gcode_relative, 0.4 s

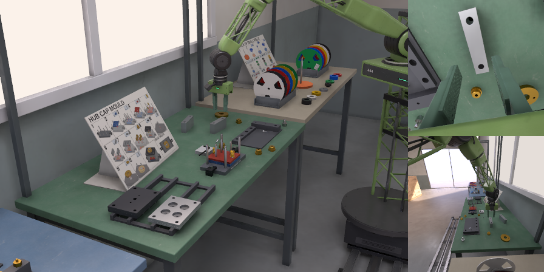R 938 -235 98, 1 1 -100, 52 -85 0, 44. Base. Camera 1905 1583 788, -40 -84 -37, -90 44 -2

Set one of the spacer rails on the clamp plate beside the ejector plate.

G91 G1 X-1.3 Y-3.3 Z-15.2 A-0.3 B0.2 C-0.5 S43.8
